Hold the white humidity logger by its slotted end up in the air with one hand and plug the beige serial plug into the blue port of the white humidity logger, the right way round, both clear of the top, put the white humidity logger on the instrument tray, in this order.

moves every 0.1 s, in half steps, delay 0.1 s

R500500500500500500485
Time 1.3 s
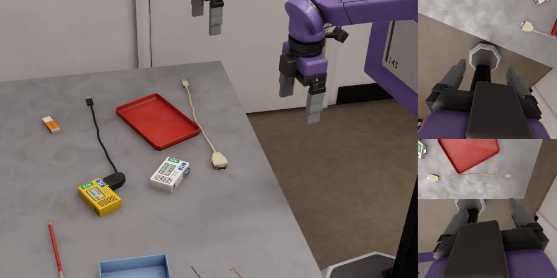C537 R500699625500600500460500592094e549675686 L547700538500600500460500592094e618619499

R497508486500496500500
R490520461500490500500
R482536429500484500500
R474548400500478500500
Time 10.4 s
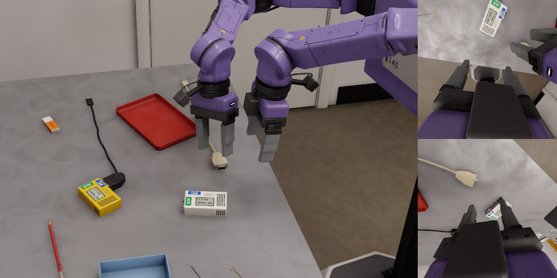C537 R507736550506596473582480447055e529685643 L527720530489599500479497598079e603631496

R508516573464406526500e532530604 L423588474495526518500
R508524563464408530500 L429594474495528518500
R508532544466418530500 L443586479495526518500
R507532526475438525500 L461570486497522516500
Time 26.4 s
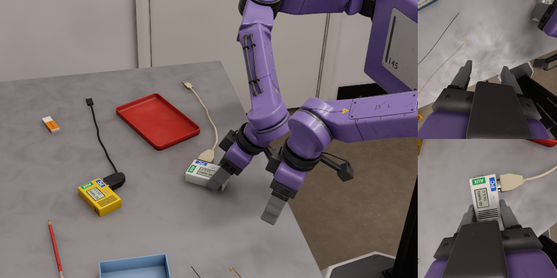C537 R507751545453587518536501593054e531676615 L534729495476597509537500593067e622645466

R457412586502452500500
R450430601502440500500
R446454613500432500500
R443472615500428500500
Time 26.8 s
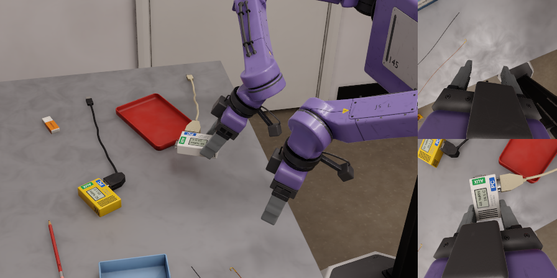C537 R501737557450587507514500599054e529667634 L534728495476597509537500593067e622645466

R441490617500426500500e544520677
R443504617502428500500e557532663
R443522617502430500500e564542644
R446538613502434500500e565544620
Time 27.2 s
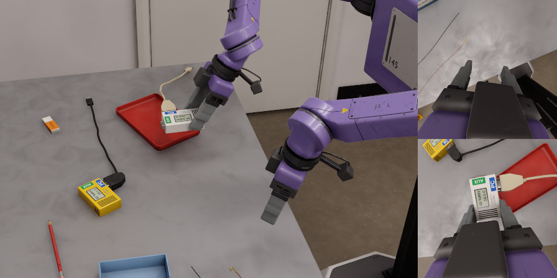C537 R491734578453587483467500594054e538670670 L534728495476597509537500593067e622645466

R450564601500448500500
R457582586500464502500
R473582559500480502500
R486566531
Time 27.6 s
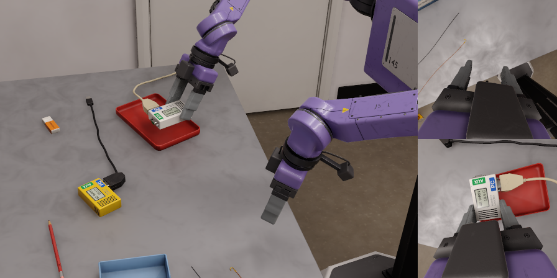C537 R483743593460587471443501582054e544676681 L534728495476597509537500593067e622645466

R495542512
R500526502
R500514500
R500508500
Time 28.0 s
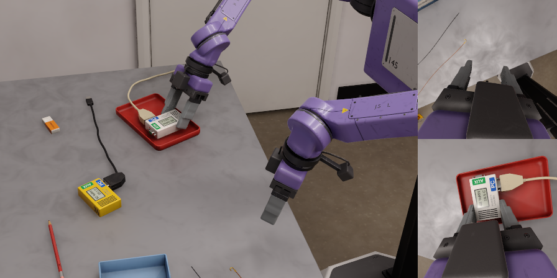C537 R481752597460587470439500580054e545678682 L534728495476597509537500593067e622645466

hold
hold
hold
hold
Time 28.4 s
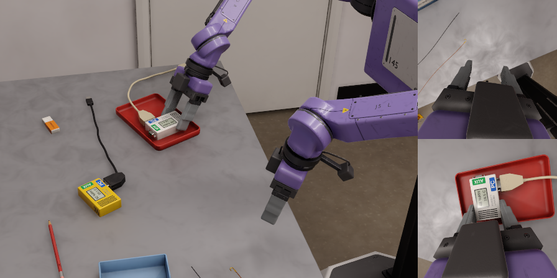C537 R481753597460586469439500580054e545678682 L534728495476597509537500593067e622645466

hold
hold
hold
hold
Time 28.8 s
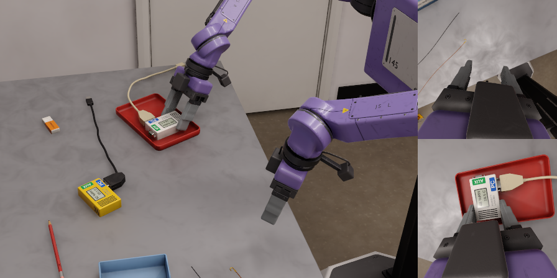C537 R481753597460586469439500580054e545678682 L534728495476597509537500593067e622645466

hold
R500502500500500500513
R502498500
R506486504
R513470511
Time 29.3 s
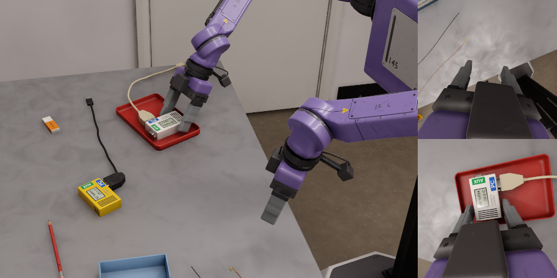C537 R481753597460586469439500580067e545678682 L534728495476597509537500593067e622645466

R523442517
R531418522
R523394517
R513390511
